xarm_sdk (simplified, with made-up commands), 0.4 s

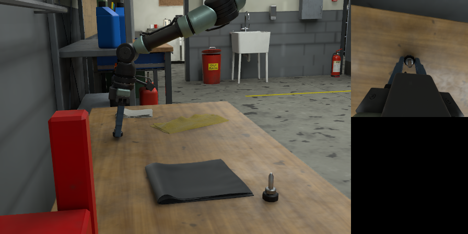R 598 -72 774, 17 -7 -98, -37 -93 0, 30. Camera 1037 1028 1104, -49 -84 -24, -86 51 -3
arm.set_servo_cartesian([598.1, -71.7, 773.6, 180.0, -10.5, -21.9])
arm.set_gripper_position(321)

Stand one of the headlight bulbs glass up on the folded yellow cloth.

arm.set_servo_cartesian([542.4, -72.7, 811.8, 179.7, -10.2, -18.1])
arm.set_gripper_position(269)
